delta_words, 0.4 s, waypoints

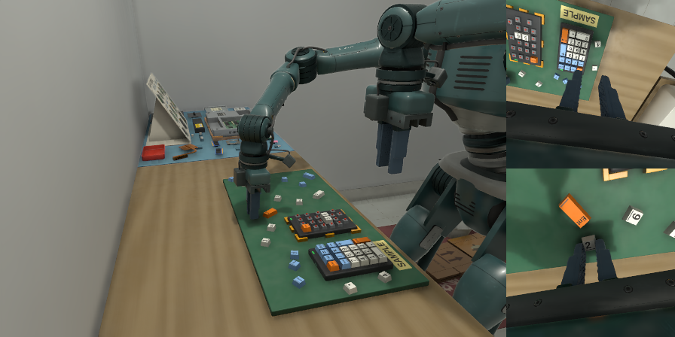R -14 413 757, -5 100 -2, 29 0 -96, 16. L 219 211 542, 0 100 0, 23 0 -97, 24. Base. Camera 447, -1 37 93, 100 3 0

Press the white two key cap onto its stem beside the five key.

R right 18 up 34 near 5 tipnear 1 cw 21 tipright 1 close 4 L right 0 tipaway 0 B500500500
